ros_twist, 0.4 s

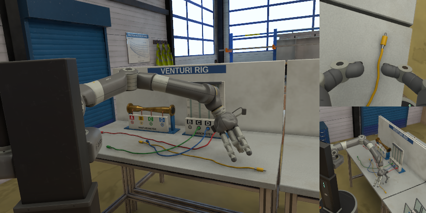R 128 -692 73, -30 -44 -85, -92 36 13, 27, tips 0 -26 158, 30 119 162, 0 24 160, -30 125 157. Base. Camera -824 -316 479, 98 -4 -20, -5 -100 -6

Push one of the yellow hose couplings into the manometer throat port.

twist: {linear: {x: -0.088, y: -0.037, z: -0.044}, angular: {x: 0.05, y: -0.21, z: -0.45}}
gripper: {position: 0.027}
thumb: {thumb_x: 0.000, thumb_y: 0.000, thumb_z: 0.000}
index: {index_x: 0.000, index_y: -0.005, index_z: 0.005}
middle: {middle_x: 0.000, middle_y: 0.000, middle_z: 0.000}
ring: {ring_x: 0.000, ring_y: 0.000, ring_z: 0.000}
cmd_vel: {linear: {x: 0.000, y: 0.000}, angular: {z: 0.000}}
